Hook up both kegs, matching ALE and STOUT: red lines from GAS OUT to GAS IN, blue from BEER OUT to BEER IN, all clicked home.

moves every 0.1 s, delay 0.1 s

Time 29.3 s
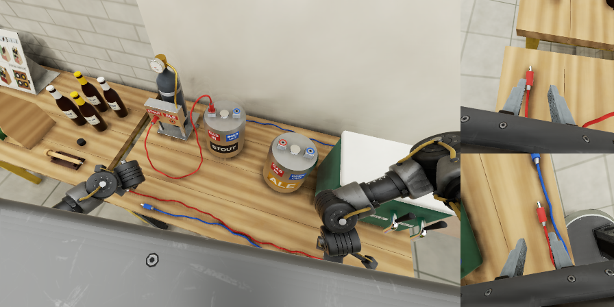C560 R577693266530595493467503406037e603595298 L391694331449583523539499592036e373626260

R512516490495497493500 L495512496499494501500
R506508496
L500502499500499500500
hold
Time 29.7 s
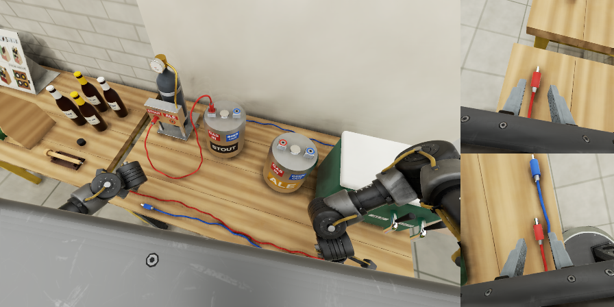C560 R582698262538592488471500404037e599601296 L389698329446582518532500595036e376628260

hold
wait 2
R499501500
hold
hold
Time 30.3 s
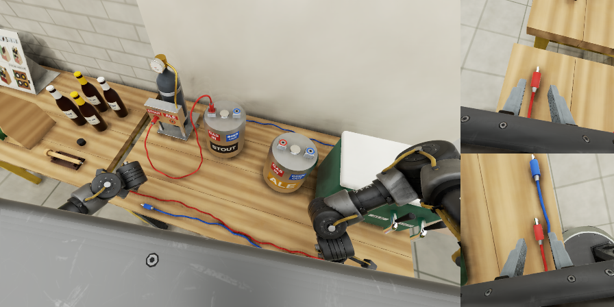C560 R581698262538592488470500404037e599601296 L389698329446582518532500595036e376628260

hold
R501504501499500497500 L497508501
R503509501498501494500 L495515502
R505518502497501491500 L492521503
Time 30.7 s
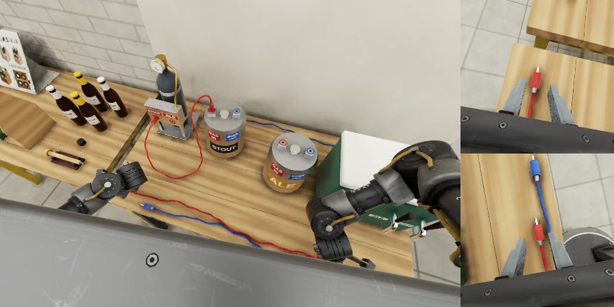C560 R581699262540591487470500404037e597601297 L388700330446582518532500595036e375627261

R506524502497501491500 L491523503500500499500
R506524501498500493500 L492521502
R506520500 L494515502
R505514499 L496510501
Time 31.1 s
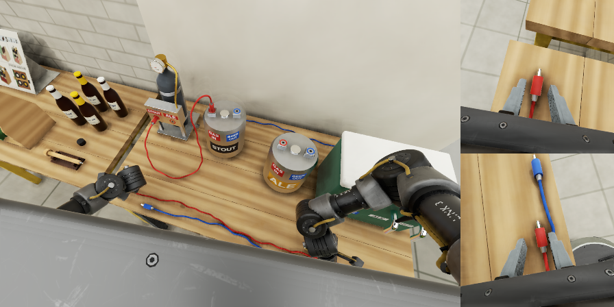C560 R584707262549585484469500405037e590608295 L385708331447583518532500595036e376627264

R504510499 L497509501
R502506500 L499507501
R502505500 L499505501
hold
